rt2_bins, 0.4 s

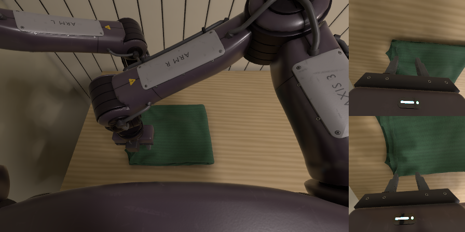R 305 125 106, 0 -1 -100, 0 -100 1, 46. L 505 125 107, 0 -1 -100, 0 -100 1, 46. Base. Head 0 58. Camera 125 11 601, 53 -1 -85, 0 -100 1

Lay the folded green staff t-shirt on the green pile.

0 128 126 128 129 128 128 147 128 126 128 129 128 128 149 128 45 127 128 128
